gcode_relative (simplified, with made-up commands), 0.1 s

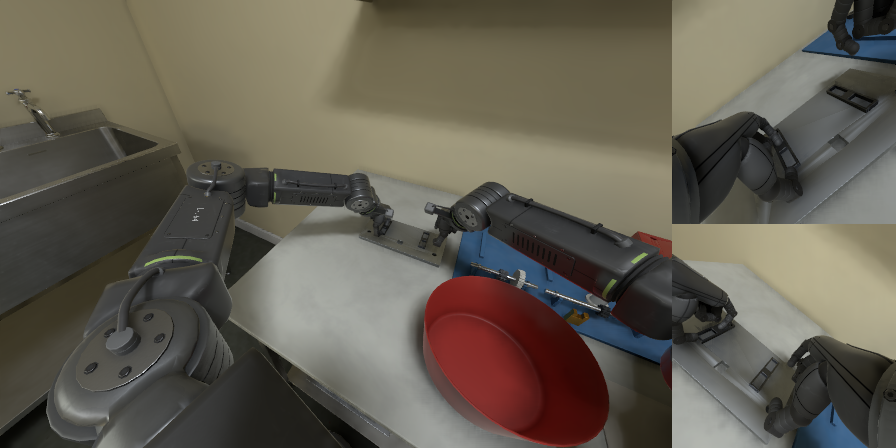R 619 145 62, -6 16 -98, 94 33 -1, 30, tips 13 10 91, 13 69 91, 6 37 63, -8 34 55, -18 32 50. L 602 283 11, 2 -19 -98, -99 -11 0, 21, tips 14 -18 92, 13 -63 92, 5 -38 53, -9 -36 47, -19 -35 43. Base. Head 41 40. Camera 119 57 479, 58 49 -65, 65 -76 0

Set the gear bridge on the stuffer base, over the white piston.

T1 G91 G1 X1.9 Y3.8 Z-3.5 A0.2 B0.2 C-0.3 S29.8
T2 G91 G1 X0.0 Y0.0 Z0.0 A0.0 B0.0 C0.0 S6.1
